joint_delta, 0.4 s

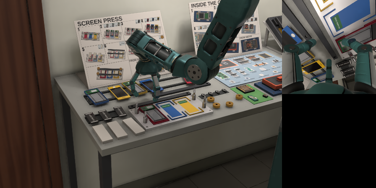R joints 14 15 89 -39 -98 -105, 438 -155 913, -4 3 -100, 12 99 2, 80, tips 0 -48 152, 42 24 152, -41 24 152. Torso joints 802. Base. Camera -89 1045 1596, 38 -80 -46, -90 -43 1

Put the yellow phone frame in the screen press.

R551648253508627510501t500500500i501500500m500500500 B500500500
